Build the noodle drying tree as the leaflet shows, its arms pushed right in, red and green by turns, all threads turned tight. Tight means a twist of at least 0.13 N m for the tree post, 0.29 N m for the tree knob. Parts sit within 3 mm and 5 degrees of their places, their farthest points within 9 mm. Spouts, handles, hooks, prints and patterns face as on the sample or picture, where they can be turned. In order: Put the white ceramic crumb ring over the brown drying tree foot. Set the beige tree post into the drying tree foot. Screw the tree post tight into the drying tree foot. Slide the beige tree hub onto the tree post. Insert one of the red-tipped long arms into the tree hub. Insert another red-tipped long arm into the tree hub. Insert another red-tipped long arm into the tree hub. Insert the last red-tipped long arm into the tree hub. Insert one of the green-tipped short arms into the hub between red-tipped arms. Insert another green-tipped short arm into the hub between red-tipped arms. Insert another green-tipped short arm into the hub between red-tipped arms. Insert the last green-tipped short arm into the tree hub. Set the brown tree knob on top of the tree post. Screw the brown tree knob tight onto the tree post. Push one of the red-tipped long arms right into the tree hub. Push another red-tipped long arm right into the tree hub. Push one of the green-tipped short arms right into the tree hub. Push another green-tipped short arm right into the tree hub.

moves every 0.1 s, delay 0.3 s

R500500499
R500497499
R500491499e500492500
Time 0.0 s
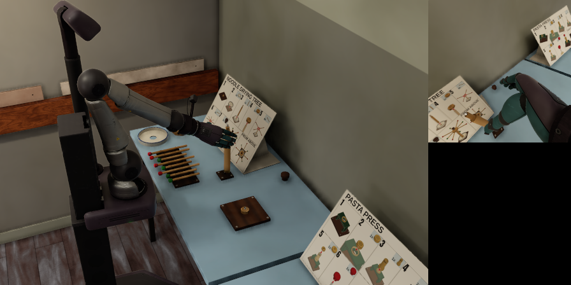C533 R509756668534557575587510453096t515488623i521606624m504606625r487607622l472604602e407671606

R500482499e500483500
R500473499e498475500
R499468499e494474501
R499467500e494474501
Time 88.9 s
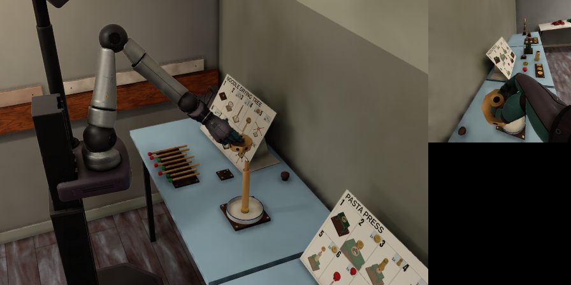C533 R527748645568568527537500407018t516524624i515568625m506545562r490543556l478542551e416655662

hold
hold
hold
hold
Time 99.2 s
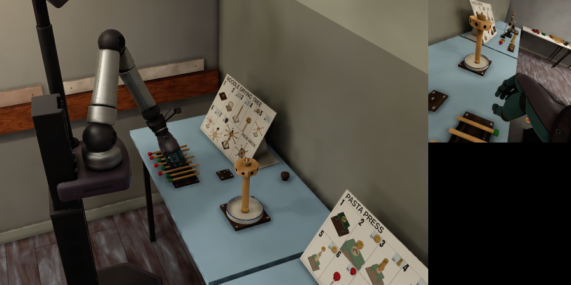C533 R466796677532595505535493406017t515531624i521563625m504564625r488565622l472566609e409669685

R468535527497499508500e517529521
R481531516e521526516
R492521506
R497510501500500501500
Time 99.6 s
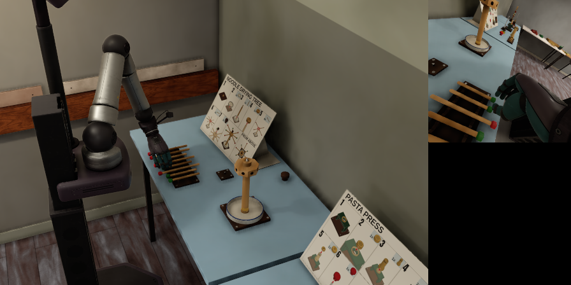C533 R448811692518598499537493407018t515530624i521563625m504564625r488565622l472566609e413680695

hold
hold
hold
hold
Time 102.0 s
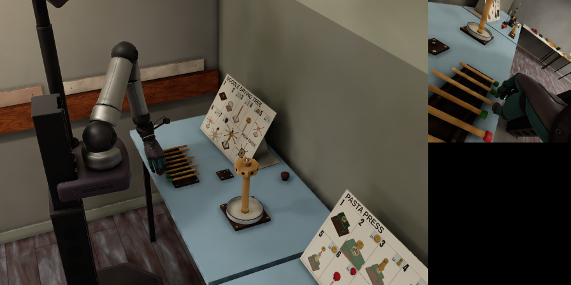C533 R445821695515599498538493408017t515530625i521560625m504564625r488565622l472566609e417688699

hold
hold
Rt501508500i500494500m500496501r500493500
Rt501509500r499491498
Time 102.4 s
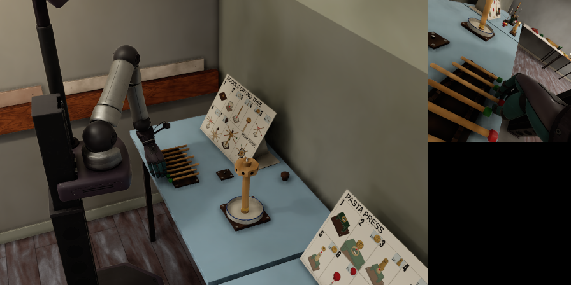C533 R445825695515599498538493408017t515530625i521560625m504564625r488565622l472566609e418691701

Rm500496500r500491498
Rt500508499i500496499r501491497
Rt500511497i500494498m500497498
Rt500515496i500493499m500496498
Rt500517495m500494497
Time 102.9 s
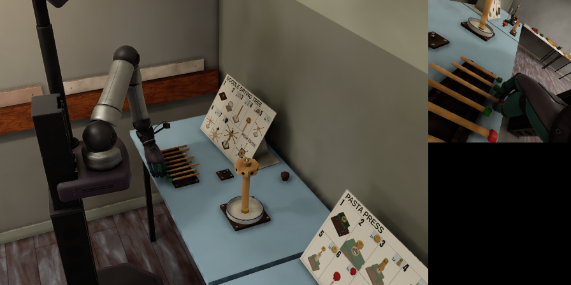C533 R445825695515599498538493408009t516535625i521557626m504561626r487556620l472566609e418691701

Rt500517494i499492498m500493497
Rt499516494i498490496m500491496
hold
hold
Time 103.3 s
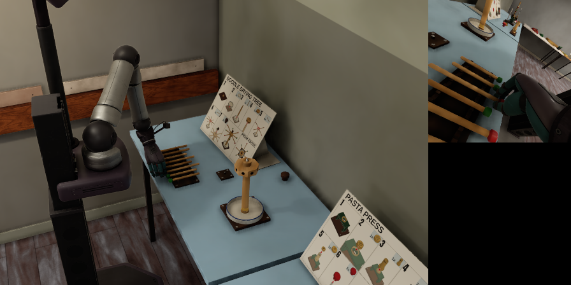C533 R445825695515599498538493408007t515537625i522557627m504561626r489551619l472566609e418691701

hold
R500488498500499501500
R503477493500498501500
R512470478501495500500e498470481
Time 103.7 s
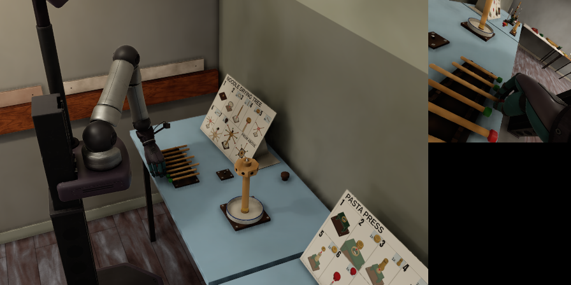C533 R445825695515599498538493408007t514537625i520556626m503561626r489550618l472566609e418691701

R523472461501491500500e498469478
R531475449502488500500e498470477
R534476444502487500500e500473477
R536476443502486500500e499476479
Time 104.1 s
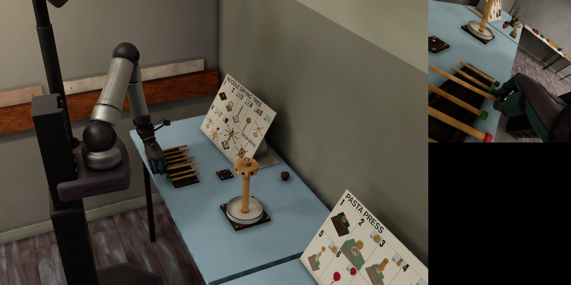C533 R447818691515599499541493409007t514537625i520556626m503561625r489550618l472566609e418682696

R536477443501486499500e497480483
R536478443501485499500e494486488
R534479444501486499500e490494496
R528482451501488500500e485503506
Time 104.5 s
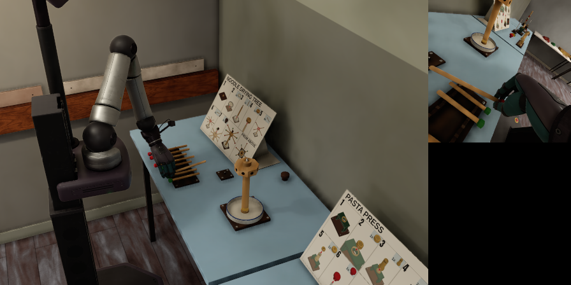C533 R458811676514599503553495415007t514537625i520556626m503561625r489550618l472566609e418675689

R521486460501491500500e488507510
R516489466500493500500e508500498
R515490468500493500500e532489478
R519489462501492500500e552478455
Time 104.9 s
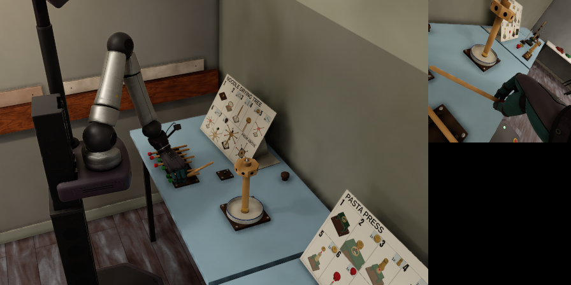C533 R470804657513599507566497425007t514537625i520556626m503561625r489550618l472566609e415672687

R522487457502490500500
R524486450502489500500
R524484445502488500500
R524484441501488499500
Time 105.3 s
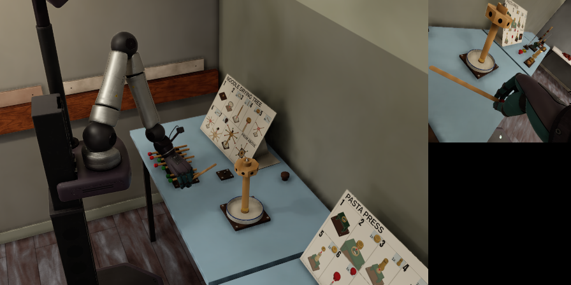C533 R476800644512599509573498432007t514537625i520556626m503561625r489550618l472566609e428667676

R524483438501488499500
R524482436501489499500
R524481434501490500500
R523480435501490500500
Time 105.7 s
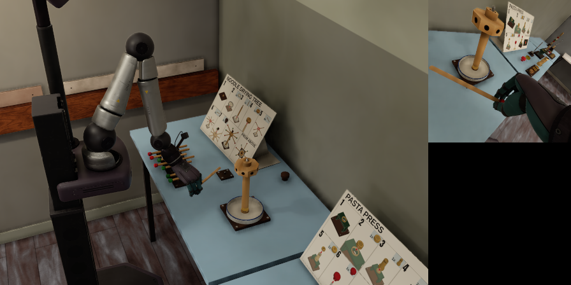C533 R484795628510599512581499441007t514537625i520556626m503561625r489550618l472566609e439661656

R523479436501491500500
R522477441501492500500
R522476448500494500500
R522475455500495500500e476498455
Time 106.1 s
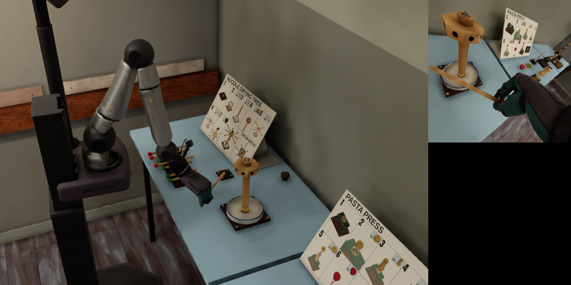C533 R494788605509598516588500453007t514537625i520556626m503561625r489550618l472566609e439656623

R522474462500496500500e479499465
R523473469500497499500e487499482
R524472475e499499502
R523477485500498500500e507500513
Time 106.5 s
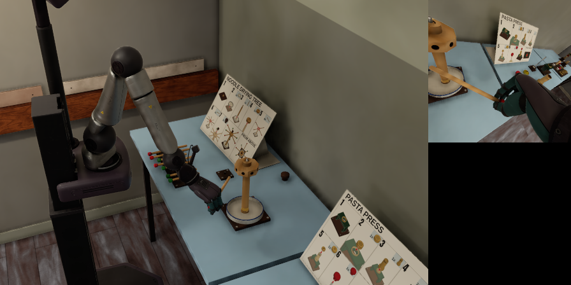C533 R502781588507598517592500460007t514537625i520556626m503561625r489550618l472566609e431655607

R519488496
R512498504
R506502505
hold
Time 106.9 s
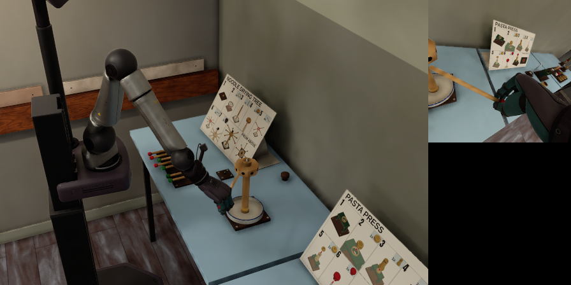C533 R510772580507598517593500462007t514537625i520556626m503561625r489550618l472566609e432655608

hold
hold
hold
hold
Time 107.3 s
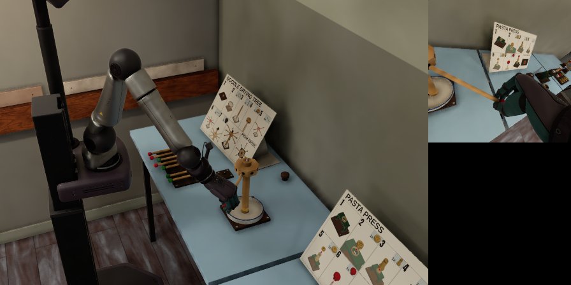C533 R513772581507598517593500463007t514537625i520556626m503561625r489550618l472566609e433655609

hold
R498500501
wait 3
R500498502499501500500
R501498503498501501500
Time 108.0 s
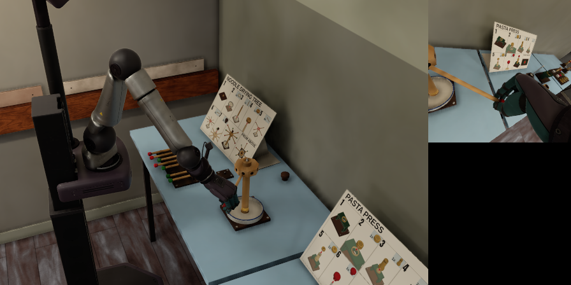C533 R513773581507598517593500463007t514537625i520556626m503561625r489550618l472566609e433655608

hold
R500499503
R500499502
R500499504
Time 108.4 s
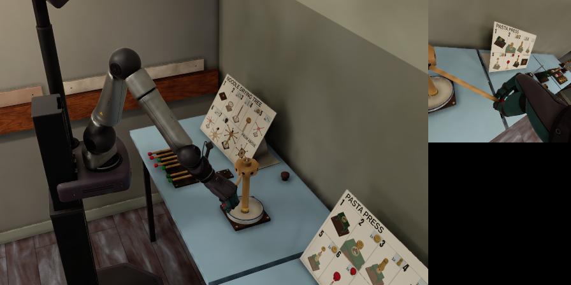C533 R513772582506599516592500462007t514537625i520556626m503561625r489550618l472566609e433655610

R501499505
R501499505
R501499505
R501499505
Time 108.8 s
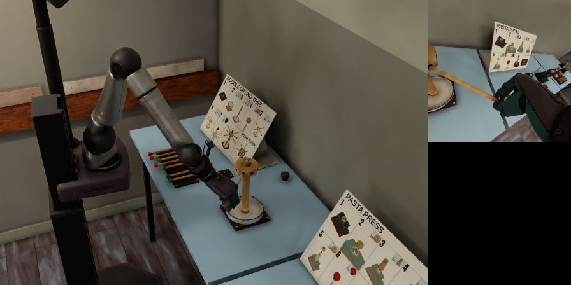C533 R513772583506599516592500462007t514537625i520556626m503561625r489550618l472566609e433655610

hold
Rt498505499m502498500r499500500
Rt499507498m502497500
Rt499510497
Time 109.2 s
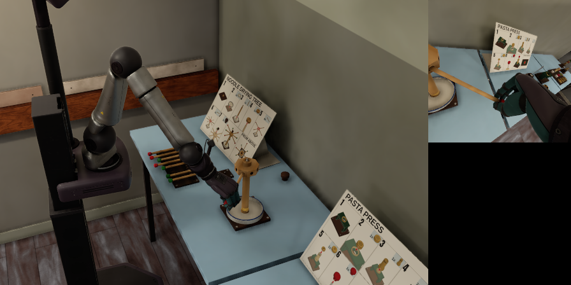C533 R514772584506599515592500462007t514537625i520556626m503561625r489550618l472566609e433655611

Rt500514495m501495498r499500500
Rt500516494m500494497
R498500499t501517493m500493496
R497500494
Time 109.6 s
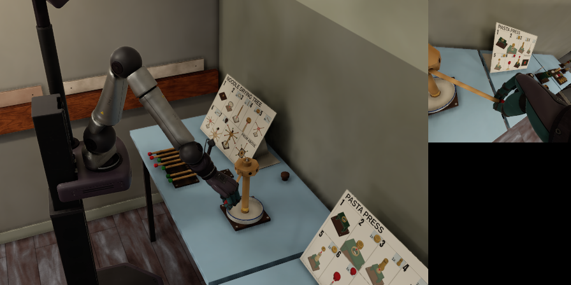C533 R514772585506599515592500462007t513536625i520555626m505561626r488550618l472566609e433655611

R495500490
R496499490t499504500m499499500r501500500
Rt499507499m498499500
Rt499510499m498498500
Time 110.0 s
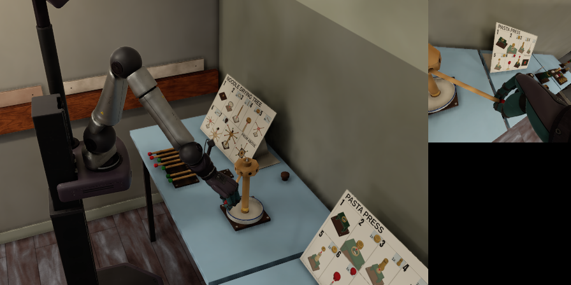C533 R514772584506599516592500462007t514536624i520556626m505560625r487550618l472566609e433655611

Rt501516496m498497499
Rt503520494i500492497m499496498r501500500
Rt504521493m501495498
R496500499501504499500
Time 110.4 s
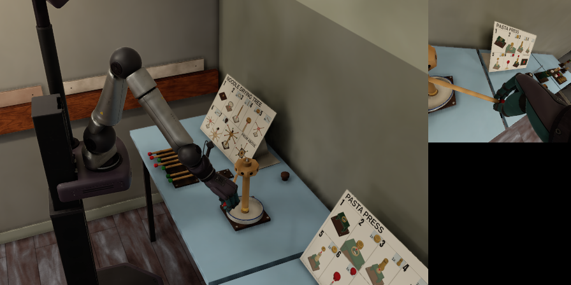C533 R513772582506599516592500462007t512535626i520554626m503561626r488550618l472566609e433655610

R491500498502511499500
R488500500503515499500
R489499503504515499500
R493500505503511499500
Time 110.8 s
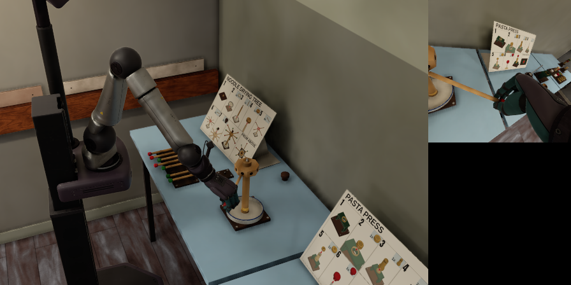C533 R512772582507598516591500458006t514537625i521556626m503561626r489551618l472566609e433655610

hold
hold
hold
R499499500
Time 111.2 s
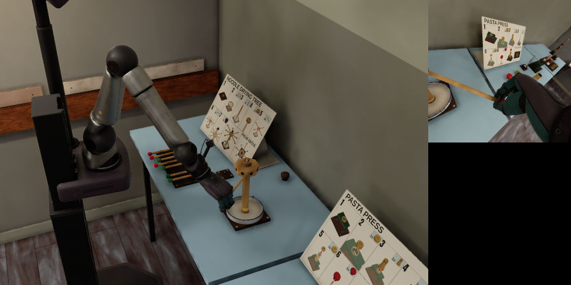C533 R510772583511598518584501446006t514537625i521556626m503561626r489551618l472566609e431654611

hold
hold
hold
R497500497501497499500
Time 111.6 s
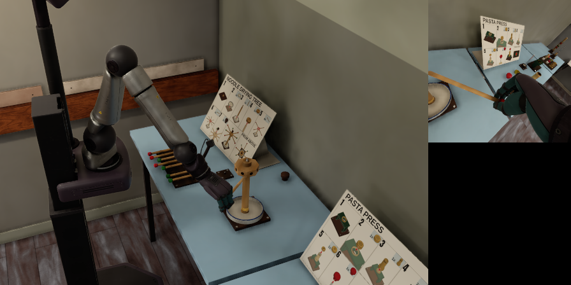C533 R510772583511598518583501445006t514537625i521556626m503561626r489551618l472566609e430653611

R496500495502494499500
R497500497502494499500
R499500502502495499500
hold
hold
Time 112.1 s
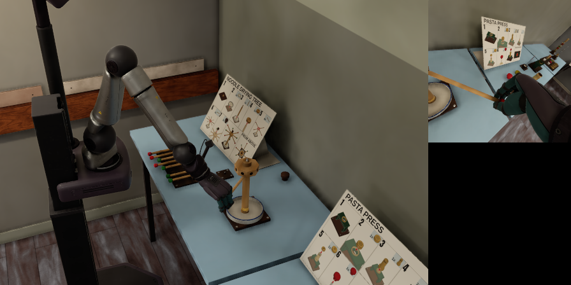C533 R509772582511597520586501448006t514537625i521556626m503561626r489551618l472566609e430654610

hold
hold
R500499501
R500499502499500500500
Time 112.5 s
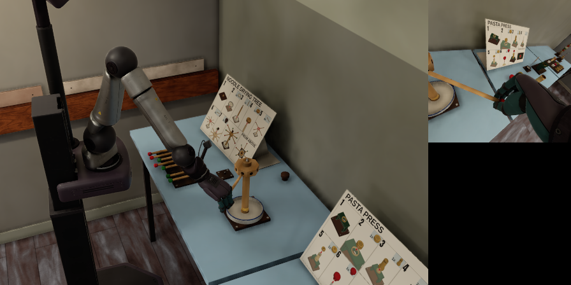C533 R509772583511597522587501451006t514537625i521556626m503561626r489551618l472566609e430654609

R501499503
R501500505
R502500506
R502500506
R501499504
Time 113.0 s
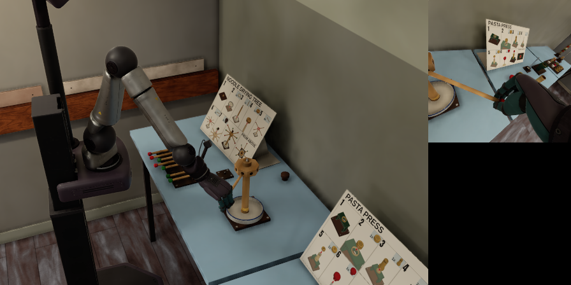C533 R510772583511597521587501451006t514537625i521556626m503561626r489551618l472566609e430654610

hold
hold
hold
R502499506
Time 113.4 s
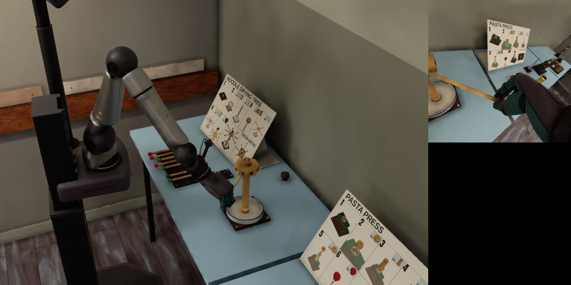C533 R510773585511597521587501451006t514537625i521556626m503561626r489551618l472566609e431654610

R504500512
R506500518
R507500519
R505499514
hold
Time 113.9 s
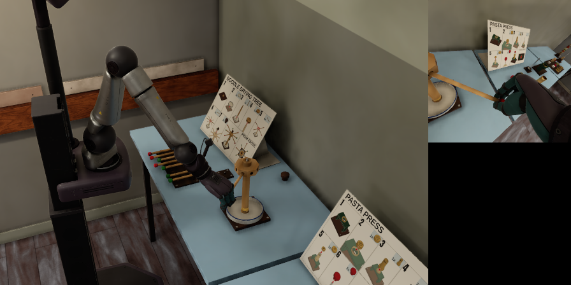C533 R511772586511597521587501451006t514537625i521556626m503561626r489551618l472566609e431654610

R500499503
R499499501t500504498m501497499r499499500
R499499500t501505497m502496498r499498499
R498499498t501504496m502495497
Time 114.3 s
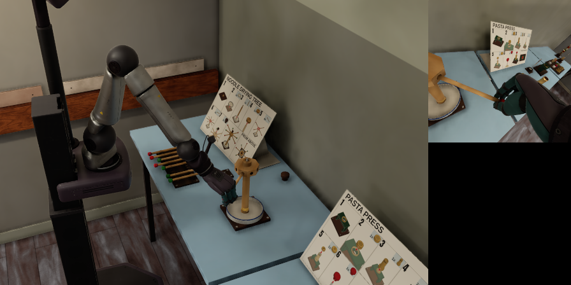C533 R513772590511597520587501450006t513537625i520556626m503561626r489551619l472566609e431654612

Rt501508496m502495497
Rt502514495
Rt502520495m500497499r500501501
hold
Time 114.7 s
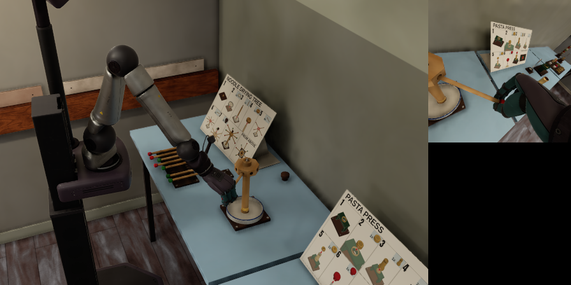C533 R513772590511597521587501451007t514534625i520554626m505559625r488549618l472566609e431654611

R499500500
Rm498500501
Ri499490496
Rt502516495m498498501
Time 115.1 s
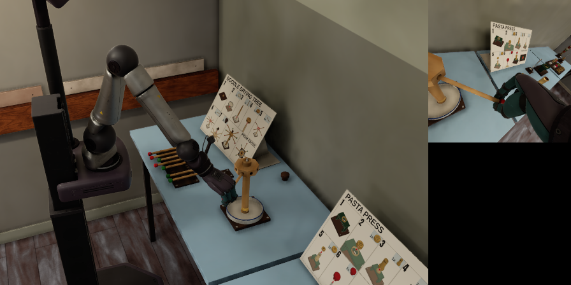C533 R512772590511597521587501451006t514536625i520555626m506560625r488549618l472566609e431654611

Rt498488499i500506500m500506499r501508501
Rt500490499m503506499r501506500
Rt501491498m503506499r501506500
Rt499486499i500506500m502507499r502507500
